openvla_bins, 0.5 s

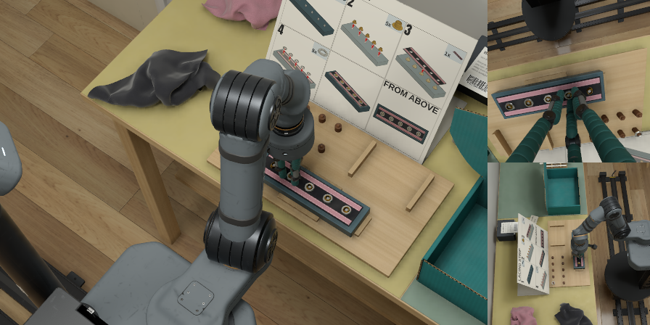R 98 23 1667, 9 49 87, -99 -6 14, 19. Camera 2362, -8 -50 -86

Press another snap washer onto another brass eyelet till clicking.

127 124 121 128 128 128 21
